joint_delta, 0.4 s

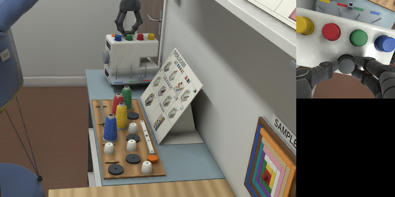R joints 138 -11 -115 82 -61 51 -25, 673 297 264, -1 0 -100, -87 -49 1, 26, tips 0 -25 176, 15 24 177, -15 23 177. Torso joints 471. Base. Camera 786 -1751 905, 1 90 -45, 100 3 8

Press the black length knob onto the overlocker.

R502501501501499501499505t500497500i500503500m500503500 B500500500
